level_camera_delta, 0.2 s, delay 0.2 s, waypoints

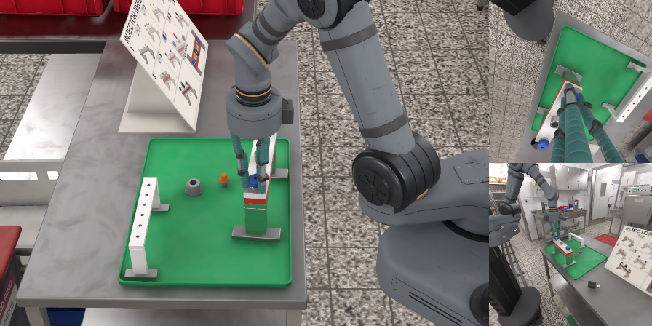R -5 941 1093, 0 100 0, -47 0 -88, 25. Camera 1090, -2 63 77, 100 3 0

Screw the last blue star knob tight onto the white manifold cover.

R502500500501531501490
